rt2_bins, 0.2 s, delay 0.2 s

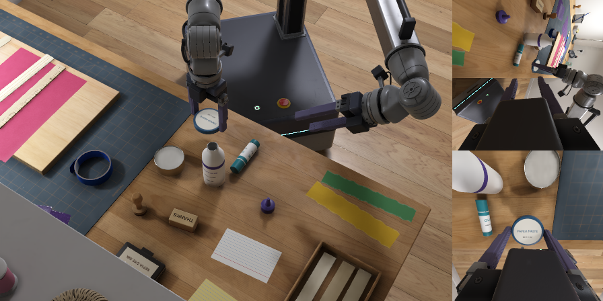R 657 -289 59, 0 0 -100, -77 -64 0, 71. L 789 -101 158, -41 -70 -59, -7 -62 78, 44. Camera 1498 -409 1116, -57 11 -81, 21 98 -2

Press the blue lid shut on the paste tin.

0 128 128 128 128 128 128 61 128 128 128 128 128 128 116
